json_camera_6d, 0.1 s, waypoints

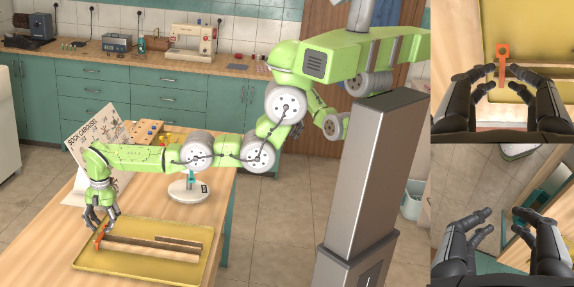R 310 -32 1888, -7 90 43, -90 13 -41, 34, tips 18 -25 146, 18 25 146, -18 25 146, -18 -24 147. L -367 264 1439, -7 90 43, 99 13 -11, 23, tips 18 19 146, 18 -19 146, -18 -19 146, -18 19 146. Base. Camera 1809, 7 -90 -43
{"right": {"position": [0.310, -0.032, 1.888], "rotation": [0.424, 0.413, -0.806, -0.903, 0.128, -0.410], "gripper": 0.034, "thumb": [0.018, -0.025, 0.146], "index": [0.018, 0.025, 0.146], "middle": [-0.018, 0.025, 0.146], "ring": [-0.018, -0.024, 0.147]}, "left": {"position": [-0.367, 0.264, 1.439], "rotation": [0.153, -0.415, 0.897, 0.986, 0.125, -0.110], "gripper": 0.023, "thumb": [0.018, 0.019, 0.146], "index": [0.018, -0.019, 0.146], "middle": [-0.018, -0.019, 0.146], "ring": [-0.018, 0.019, 0.146]}, "base": [0.000, 0.000, 0.000]}

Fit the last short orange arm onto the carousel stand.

{"right": {"position": [0.309, -0.031, 1.887], "rotation": [0.425, 0.413, -0.806, -0.903, 0.128, -0.410], "gripper": 0.034, "thumb": [0.018, -0.025, 0.146], "index": [0.018, 0.025, 0.146], "middle": [-0.018, 0.025, 0.146], "ring": [-0.018, -0.025, 0.147]}, "left": {"position": [-0.368, 0.271, 1.443], "rotation": [0.163, -0.412, 0.897, 0.984, 0.131, -0.119], "gripper": 0.023, "thumb": [0.018, 0.019, 0.146], "index": [0.018, -0.020, 0.146], "middle": [-0.018, -0.020, 0.146], "ring": [-0.018, 0.019, 0.147]}, "base": [0.000, 0.000, 0.000]}
